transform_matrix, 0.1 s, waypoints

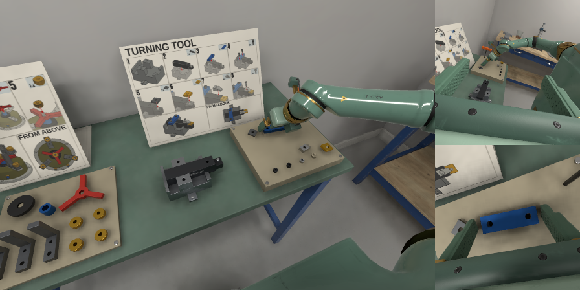R 505 -381 20, 49 -6 -87, -12 -99 0, 96. L 394 227 355, 5 -100 -7, -99 -5 12, 110. Base. Head -21 50. Camera 128 -28 488, 60 -23 -76, -36 -93 0
right matrix: 0.861 -0.120 0.494 0.505 -0.102 -0.993 -0.063 -0.381 0.498 0.004 -0.867 0.020; gripper: 0.096
left matrix: 0.123 -0.991 0.046 0.394 -0.062 -0.054 -0.997 0.227 0.990 0.119 -0.068 0.355; gripper: 0.110
base: 0.000 0.000 0.000
head: -0.372 0.870

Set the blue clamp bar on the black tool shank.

right matrix: 0.861 -0.120 0.494 0.506 -0.102 -0.993 -0.062 -0.382 0.498 0.003 -0.867 0.017
left matrix: 0.121 -0.992 0.047 0.393 -0.062 -0.054 -0.997 0.227 0.991 0.118 -0.069 0.355
base: 0.000 0.000 0.001
head: -0.360 0.874
